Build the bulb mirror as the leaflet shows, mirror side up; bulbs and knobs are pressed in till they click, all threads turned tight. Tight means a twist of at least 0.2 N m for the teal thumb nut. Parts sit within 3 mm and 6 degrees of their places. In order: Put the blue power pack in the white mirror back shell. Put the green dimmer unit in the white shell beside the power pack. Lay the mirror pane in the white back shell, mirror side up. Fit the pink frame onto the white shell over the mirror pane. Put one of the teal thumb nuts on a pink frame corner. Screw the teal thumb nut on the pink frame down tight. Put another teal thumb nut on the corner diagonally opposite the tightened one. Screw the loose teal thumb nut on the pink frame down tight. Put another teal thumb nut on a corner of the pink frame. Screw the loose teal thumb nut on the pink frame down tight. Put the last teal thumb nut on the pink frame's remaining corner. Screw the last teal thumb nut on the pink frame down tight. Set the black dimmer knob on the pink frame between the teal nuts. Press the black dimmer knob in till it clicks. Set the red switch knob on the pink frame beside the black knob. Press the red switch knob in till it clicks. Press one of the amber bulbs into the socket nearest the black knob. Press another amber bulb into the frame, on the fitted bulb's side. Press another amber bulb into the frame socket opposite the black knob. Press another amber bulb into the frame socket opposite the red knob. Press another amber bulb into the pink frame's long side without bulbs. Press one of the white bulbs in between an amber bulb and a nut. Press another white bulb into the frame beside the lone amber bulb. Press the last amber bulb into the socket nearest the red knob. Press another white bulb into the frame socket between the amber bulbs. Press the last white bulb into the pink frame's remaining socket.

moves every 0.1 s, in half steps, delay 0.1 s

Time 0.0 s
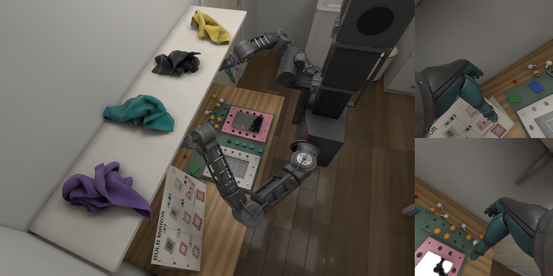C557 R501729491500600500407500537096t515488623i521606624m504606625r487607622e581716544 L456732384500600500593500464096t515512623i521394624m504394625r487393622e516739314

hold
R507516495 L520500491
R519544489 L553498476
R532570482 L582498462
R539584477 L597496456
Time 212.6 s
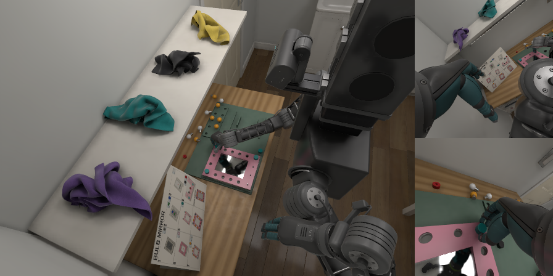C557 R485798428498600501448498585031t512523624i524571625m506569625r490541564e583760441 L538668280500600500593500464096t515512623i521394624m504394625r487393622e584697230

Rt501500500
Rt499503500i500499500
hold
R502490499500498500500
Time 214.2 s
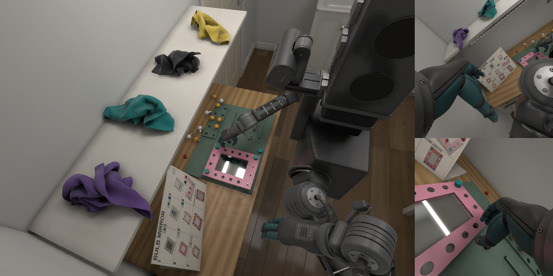C557 R503791425498600502400499492039t515519624i524574625m506574626r490540566e604746474 L538668280500600500593500464096t515512623i521394624m504394625r487393622e584697231

R537500495499434498500
R535500496500434500500
R537500495498432501500
R537500495499432498500
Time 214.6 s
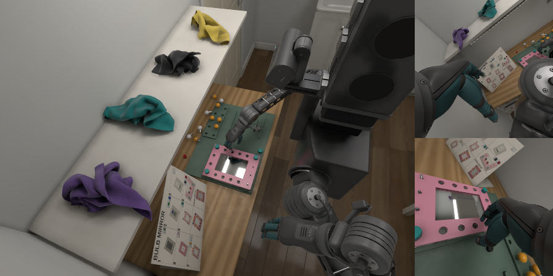C557 R511791424498600501416499446039t515519624i524574625m506574626r490540566e606734486 L538668280500600500593500464096t515512623i521394624m504394625r487393622e584697231

R535500496499432498500
R534500494499432498500
R537502495499432498500
R536502493500432500500
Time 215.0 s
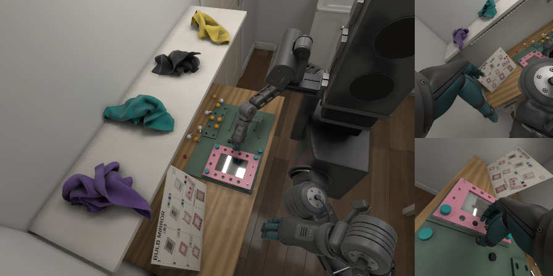C557 R518791423498600501451500413039t515519624i524574625m506574626r490540566e603726491 L538668280500600500593500464096t515512623i521394624m504394625r487393622e584697231

R536502493500430500500
R536504493499430498500
R536506493499432498500
R536508493500432500500
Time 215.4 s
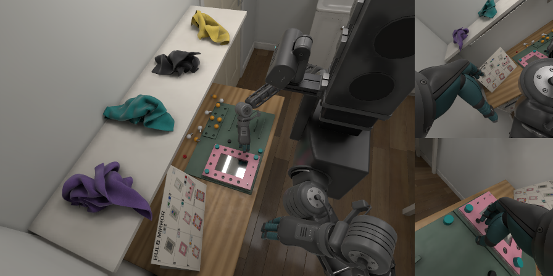C557 R526791421498600500499500400039t515519624i524574625m506574626r490540566e598725491 L538668280500600500593500464096t515512623i521394624m504394625r487393622e584697231

R536508493502432499500
R536510493502432499500
R538512495502432499500
R538512495502432499500
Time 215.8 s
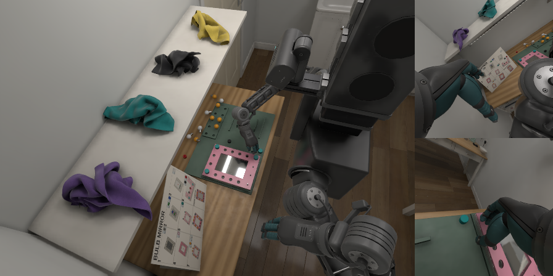C557 R534793420498600500547501412039t515519624i524574625m506574626r490540566e592728489 L538668280500600500593500464096t515512623i521394624m504394625r487393622e584697231

R536512493502434499500
R536514493499434498500
R536514493499432498500
R530510495502442499500
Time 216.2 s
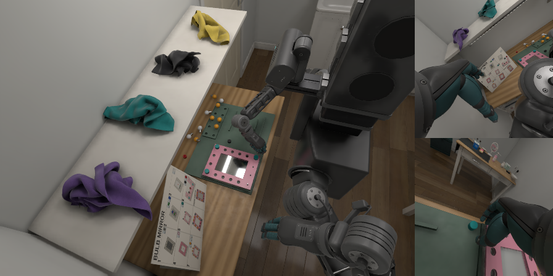C557 R541796419499600500580501440039t515519624i524574625m506574626r490540566e586730486 L538668280500600500593500464096t515512623i521394624m504394625r487393622e584697231

R516506496502468499500
hold
hold
hold
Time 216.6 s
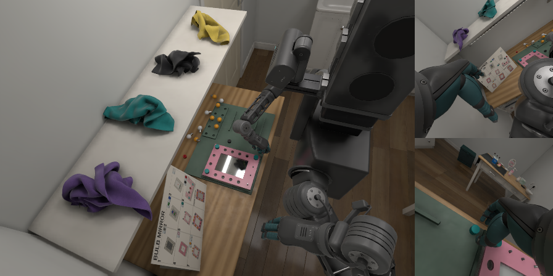C557 R545797418499600500593501463039t515519624i524574625m506574626r490540566e582732484 L538668280500600500593500464096t515512623i521394624m504394625r487393622e584697231

R506514506
R510530511
R510534511
R506528504
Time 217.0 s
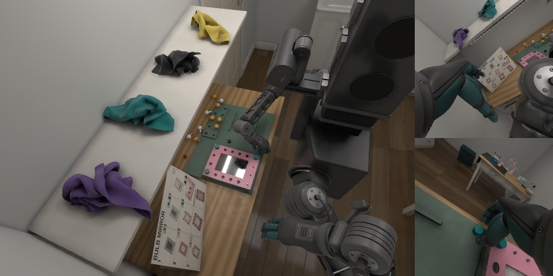C557 R546800419499600500593501463039t515519624i524574625m506574626r490540566e583732484 L538668280500600500593500464096t515512623i521394624m504394625r487393622e584697231

R503518501
hold
hold
hold
Rt500504500i500495500m500494499
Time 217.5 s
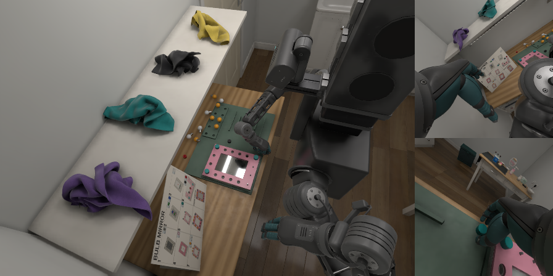C557 R547804420499600500593501463039t515519624i524574625m506574626r490540566e584733484 L538668280500600500593500464096t515512623i521394624m504394625r487393622e584697231

hold
Rt500504500i500495500m500494500
Rt500504500i500495500m500496500
Ri500495500m500496500
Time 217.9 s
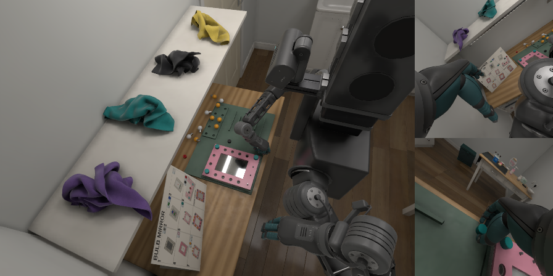C557 R547804420499600500593501463029t515523624i524568625m506567625r490540566e584733484 L538668280500600500593500464096t515512623i521394624m504394625r487393622e584697231

Rt500504500i500495500m500495500
Rt500504500i500495500m500495500
Rt500504500i500495500m500495500
Rt500499500i500495500m501500500
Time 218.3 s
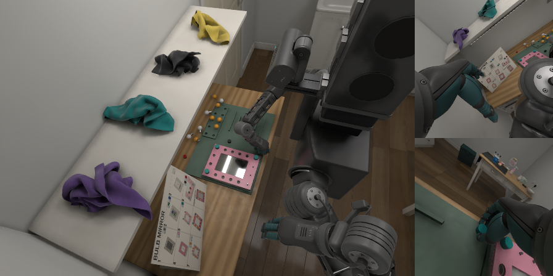C557 R547804420499600500593501463020t515527624i524562625m506563626r490540566e584733484 L538668280500600500593500464096t515512623i521394624m504394625r487393622e584697231

Rt500504499i499499499m500498499
Rt500510498i499497499m500496498r500500498
Rt501514496i499496498m499494497r500500497
R500484500t501510498i499496499m500495498r500500497
